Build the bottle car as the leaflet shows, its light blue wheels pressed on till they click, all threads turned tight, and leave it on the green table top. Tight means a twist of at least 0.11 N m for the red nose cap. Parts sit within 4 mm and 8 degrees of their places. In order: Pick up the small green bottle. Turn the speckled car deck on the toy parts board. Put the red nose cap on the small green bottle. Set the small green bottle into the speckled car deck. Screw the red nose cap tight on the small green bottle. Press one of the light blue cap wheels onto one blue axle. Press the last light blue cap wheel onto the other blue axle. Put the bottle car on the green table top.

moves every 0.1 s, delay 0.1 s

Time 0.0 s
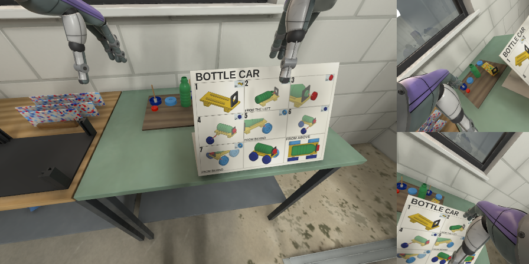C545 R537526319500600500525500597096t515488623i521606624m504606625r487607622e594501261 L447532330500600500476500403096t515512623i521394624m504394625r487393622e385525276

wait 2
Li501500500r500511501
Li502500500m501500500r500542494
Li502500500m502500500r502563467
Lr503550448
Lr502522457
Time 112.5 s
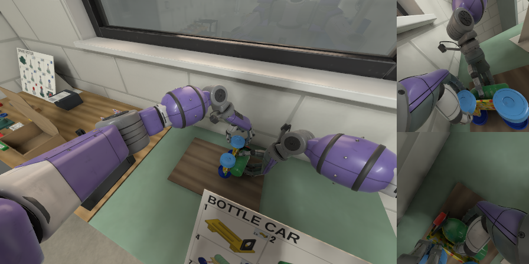C545 R545627333421547538540588474043t515517624i521575626m504576625r487575622e603558258 L538612347503600497400504507050t515485625i523421626m506420625r489457556e455563309

L500500500501500500500t502474494i498514497m501512497
L501501500502500501500t504459486i498522495m500520494r500500501
L501504500t505451480i498526493m500524492
L501506500t506450480i498528493m499526492
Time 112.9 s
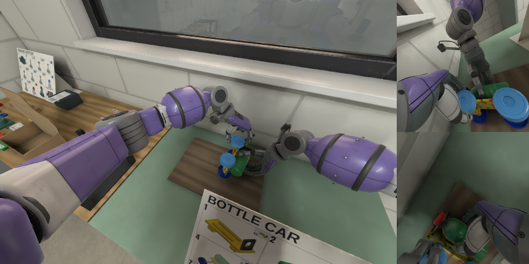C545 R545627333421547538540588474043t515517624i521575626m504576625r487575622e603558258 L538613347502600498400503507048t515484624i524421625m507420625r489457556e455563309

L499509500i497528493
L499511500r500500499
L500511500
L500511500
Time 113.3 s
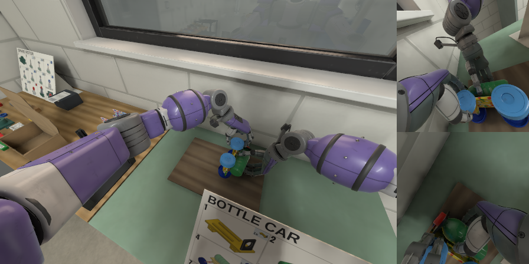C545 R545627333421547539540588474043t515517624i521575626m504576625r487575622e603558258 L538616347503600498400503507048t515484624i523421625m506420625r489457556e455564308

L500515500
L500517500
L499517500
L499515500
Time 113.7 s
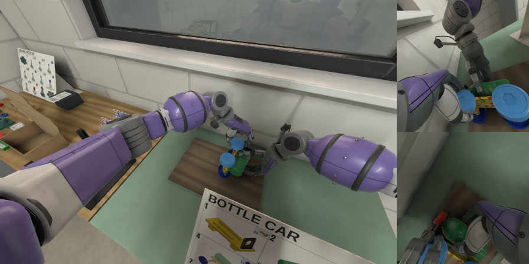C545 R545627334421547539540588474043t515517624i521575626m504576625r487575622e604558259 L539617348504600499400504507048t516485624i523422625m506421625r489457556e456565309

L498508500
L498501500
L499497500
L499494500
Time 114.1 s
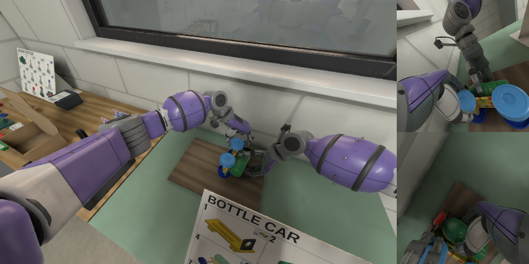C545 R544627333421547538540588474043t515517624i521575626m504576625r487575622e603558258 L538616347503600498400503507048t516485624i523422625m506421625r489457556e455565308

L499494500
L500496500
Li498526494
Lt504451481
hold
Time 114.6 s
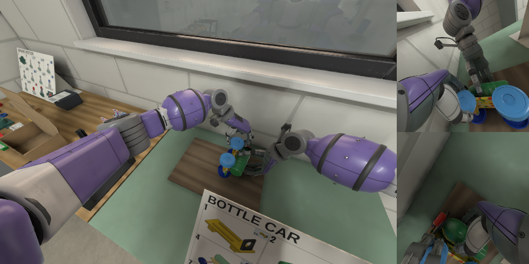C545 R544627334421547539539588474043t514517624i521575625m504575625r487575622e603558258 L538615347502600498400503507048t516485624i524422625m506421625r489457556e455564308

L500499500t502462489i498519496m500519495
L500501500t501486498i499507499m500507499
L500502500500501500500t500501500i500499500m500499500
Rt504543484 Lt500501500i500499500
L500500500500501500500t500501500i500498500m500498500
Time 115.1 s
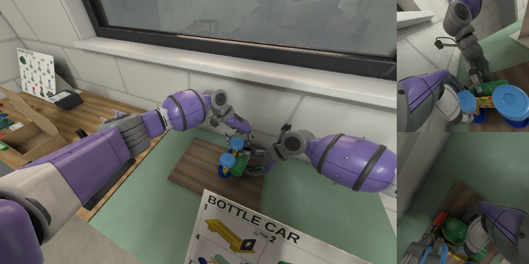C545 R545627333421547539540588474043t514517624i521575625m504576625r487575622e603558258 L538616347503600498400503508051t516487625i524421625m506420625r489457556e455565308

Lt500501500i500498500m500498500
Lt500505499i500495500m500495500r500501502
Lt500509499i500490500m500489500r500501505
Lt499507500i500492500r501503506
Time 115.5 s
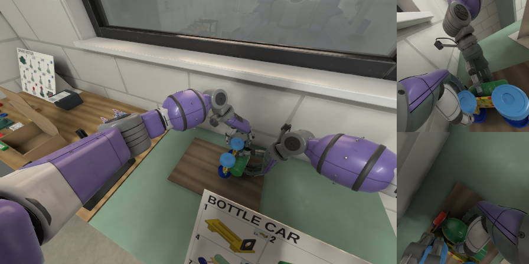C545 R545627333421547538540588474043t515517624i521575625m504576625r487575622e603558258 L538615347503600498400503508060t516491624i524416626m506415625r489458557e455564308

Lt499503500i500497500m500495500r501502506
L500499500i500501500m500501500r500501505
L500492500m500504500r500500504
L499481500500499500500t500499500
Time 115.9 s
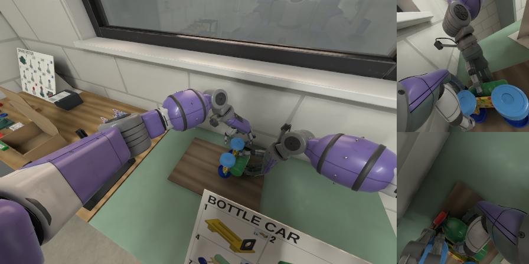C545 R545627333421547539540588474043t516517624i521575625m504576625r487575622e603558258 L538615347503600498400503509070t515495624i524411626m506409626r490460564e455564308

L494467501
R500498500 L489456503e485479508
R500490500 L481451505
R500481500500499499500e504487502 L474452507
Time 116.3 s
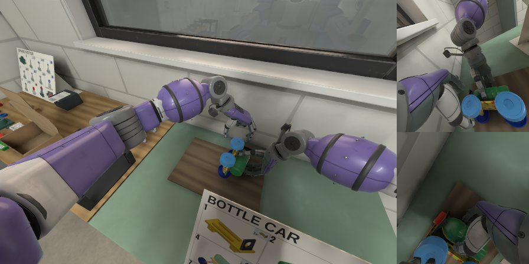C545 R545627333421547538540588474043t516517624i521575625m504576625r487575622e604557258 L535600348503600499400503508068t515495624i524411626m506412625r490460566e449557311

R501470499499494493500 L469453508
R502463497498490485500 L468457508
R503460496498486480500 L469469508499501500500
R504464495498485478500 L473484507
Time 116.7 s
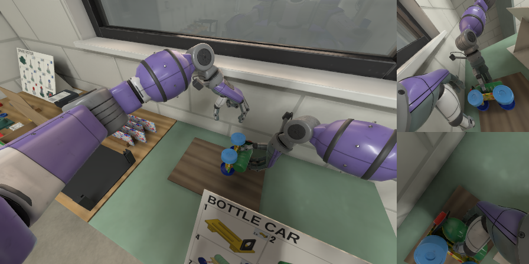C545 R545614332425559530554581477043t516518624i521575625m504576625r487575622e604547262 L522581352503600499400503508068t515495624i524411626m506412625r490460566e440549313

R507468495497484477500 L483493505
R510473494497485477500
R514477492498485476500e491473512 L500500500
R519482490498486476500e493475509
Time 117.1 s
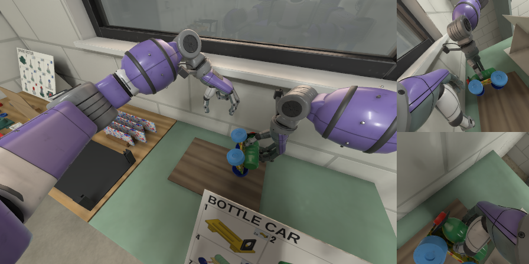C545 R550602329444582513581557490043t516518624i521575625m504576625r487575622e601535268 L516578353503600498400503508068t515495624i524411626m506412625r490460566e438548312

R523487489498486476500t501543484i499477494e495480505
R525492488498486476500e498485502
R529494487499487475500e499487500
R533500485500488475500e502492497
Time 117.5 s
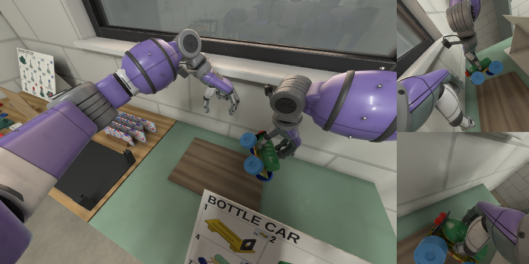C545 R561597324475597502597525507043t515517624i520575625m503576625r487575622e599528269 L516578353503600498400503508068t515495624i524411626m506412625r490460566e438548312

R538503483501488475500e506494493
R541510482501489476500e507499492
R544515482501490477500e510503490
R546519481502491478500e511506488
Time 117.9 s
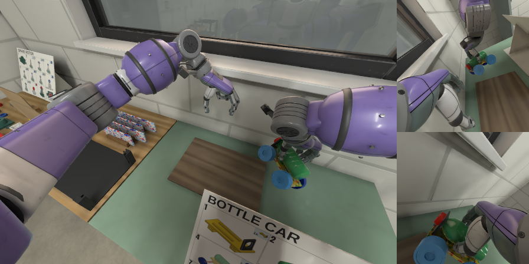C545 R579600317511599502596489524043t515517624i520575625m503576625r487575622e603527265 L516578353503600498400503508068t515495624i524411626m506412625r490460566e438548312

R546523481502493480500e513510486
R544522483503493483500
R542526483502494485500e514523481
R538528485502495486500e514532478
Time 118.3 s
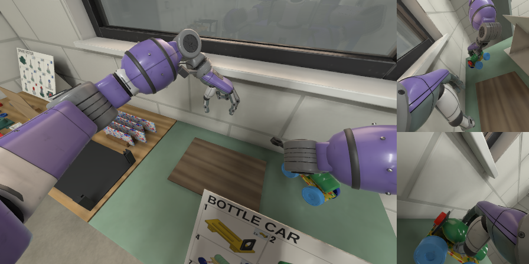C545 R599609309537592508586462534043t515517624i520575625m503576625r487575622e608534258 L516578353503600498400503508068t515495624i524411626m506412625r490460566e438548312

R524528491502497491500e508535483
R511528496501498496500e501529493
R502522499
R500513501
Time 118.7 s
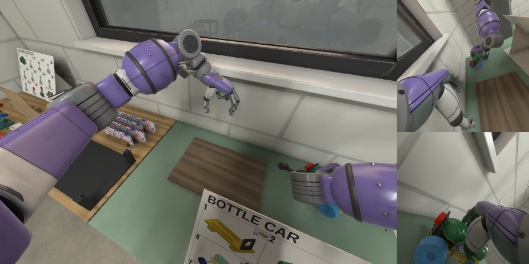C545 R608621306547588511580453537043t515517624i520575625m503576625r487575622e610545254 L516578353503600498400503508068t515495624i524411626m506412625r490460566e438548312

hold
hold
R499500500t500543484m502486495
hold
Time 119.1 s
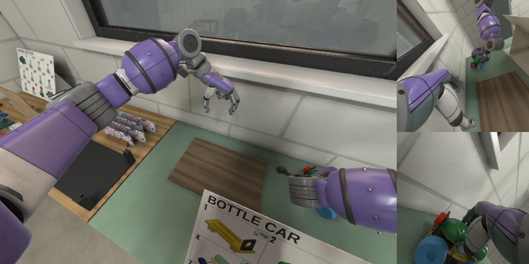C545 R608623306547588511580453537043t515517624i520575625m503576625r487575622e610546254 L516578353503600498400503508068t515495624i524411626m506412625r490460566e438548312

hold
hold
hold
R500500500500500499500t500523495i500488498m500493498r500496499
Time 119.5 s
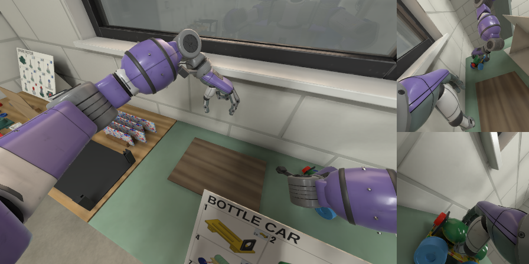C545 R608623306547588511580453537043t514517624i520575625m505576625r487575622e610546254 L516578353503600498400503508068t515495624i524411626m506412625r490460566e438548312

Rt501500500i500499500m500499500r500499500
Rt500499500i500501500m500501500r500501500
R500500500500501500500t500499500i500502500m500502500r500502500
Rt500500499i500502500m500502500r500503500
